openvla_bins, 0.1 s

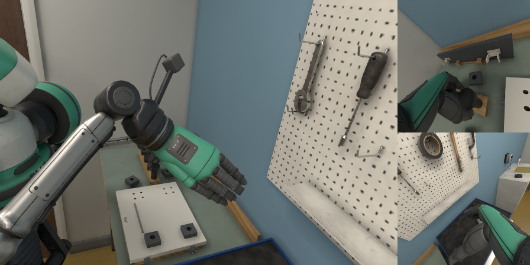R 31 64 511, 32 37 87, 75 46 -47, 96, tips 15 -12 123, 21 106 124, 4 106 125, -13 107 122, -28 104 102. L -230 170 1405, -11 90 42, -42 34 -84, 31, tips 15 -14 124, 15 -76 125, 6 -44 70, -10 -40 62, -21 -39 56. Base. Camera 852, 11 -89 -44

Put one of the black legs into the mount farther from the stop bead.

128 128 128 128 128 128 255 128 128 128 128 128 128 128 128 128 128 128 128 128 128 128 128 128 128 128 128 128 43 128 128 128 128 128 128 128 128 127 128 128 127 128 128 128 128 128 128
